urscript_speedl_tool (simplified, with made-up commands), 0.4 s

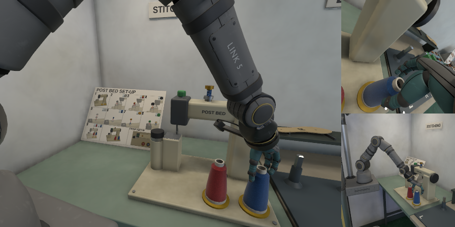R 237 248 343, 0 100 0, 88 0 47, 57, tips 13 5 105, 20 73 106, 6 74 105. Base. Camera 367, 1 27 96, 100 -2 0

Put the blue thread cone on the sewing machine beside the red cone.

speedl(in_tool([0.000, -0.015, -0.143, 0.00, 0.00, 0.00]), a=5)
rq_move(75)
set_thumb([0.000, 0.000, 0.000])
set_index([0.000, 0.000, 0.000])
set_middle([0.000, 0.000, 0.000])
set_base([0.000, 0.000, 0.000])
